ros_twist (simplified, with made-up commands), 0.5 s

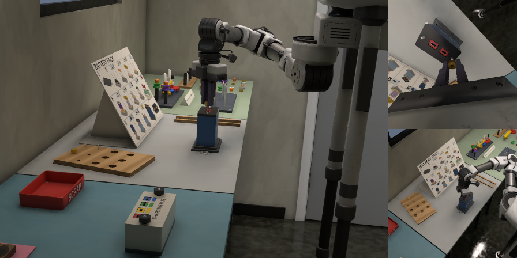R 552 6 162, 0 0 -100, -79 61 0, 17. Base. Camera 381 1662 548, 12 -95 -28, -99 -14 4

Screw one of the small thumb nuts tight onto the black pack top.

twist: {linear: {x: 0.000, y: -0.002, z: -0.033}, angular: {x: 0.00, y: 0.00, z: 0.00}}
gripper: {position: 0.009}
cmd_vel: {linear: {x: 0.000, y: 0.000}, angular: {z: 0.000}}
